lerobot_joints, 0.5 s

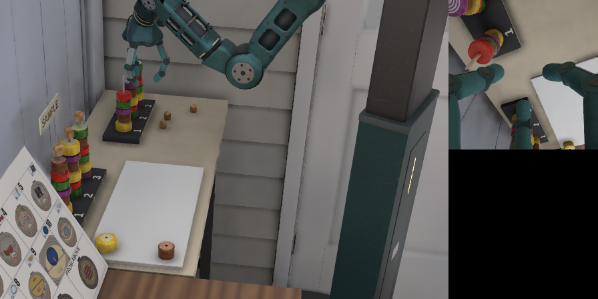R joints -18 24 108 -27 -99 -147, 515 88 198, 1 0 -100, -89 45 -1, 51, tips 0 -34 152, 29 17 153, -29 17 153. Torso joints 727. Base. Camera -451 1400 894, 42 -77 -48, -86 -51 6
{"j1.pos": -18.0, "j2.pos": 23.6, "j3.pos": 107.5, "j4.pos": -27.4, "j5.pos": -98.7, "j6.pos": -147.4, "grip.pos": 34, "thumb_x.pos": 0.0, "thumb_y.pos": -33.5, "thumb_z.pos": 152.4, "index_x.pos": 29.1, "index_y.pos": 16.8, "index_z.pos": 152.6, "middle_x.pos": -29.1, "middle_y.pos": 16.8, "middle_z.pos": 152.8, "t1.pos": 727.0, "forward.pos": 0.0, "left.pos": 0.0, "turn_left.pos": 0.0}

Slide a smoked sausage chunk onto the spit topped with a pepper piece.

{"j1.pos": -36.9, "j2.pos": 16.2, "j3.pos": 111.9, "j4.pos": -35.8, "j5.pos": -103.6, "j6.pos": -134.1, "grip.pos": 34, "thumb_x.pos": 0.0, "thumb_y.pos": -33.6, "thumb_z.pos": 152.4, "index_x.pos": 29.2, "index_y.pos": 17.0, "index_z.pos": 152.6, "middle_x.pos": -29.0, "middle_y.pos": 17.3, "middle_z.pos": 152.8, "t1.pos": 727.0, "forward.pos": 0.1, "left.pos": 0.0, "turn_left.pos": 0.0}
